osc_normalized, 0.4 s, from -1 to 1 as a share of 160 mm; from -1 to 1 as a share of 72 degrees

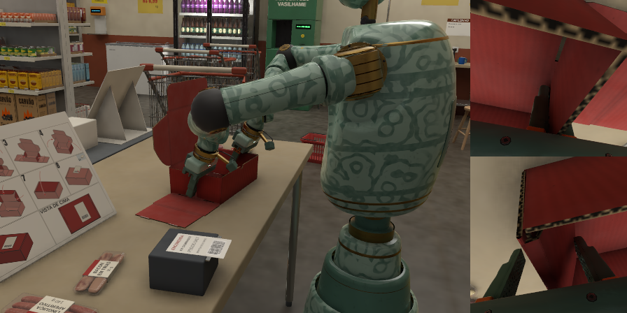R 463 -114 40, 42 -2 -91, 9 100 3, 65. L 507 132 20, 34 -3 -94, 10 99 0, 3. Base. Camera -21 1215 502, 33 -90 -29, -94 -35 2

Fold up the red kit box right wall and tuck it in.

[-0.003, -0.008, -0.004, -0.009, 0.001, 0.000, 0.55, 0.000, 0.000, 0.000, 0.000, 0.000, 0.000, 1.00, 0.000, 0.000, 0.000]
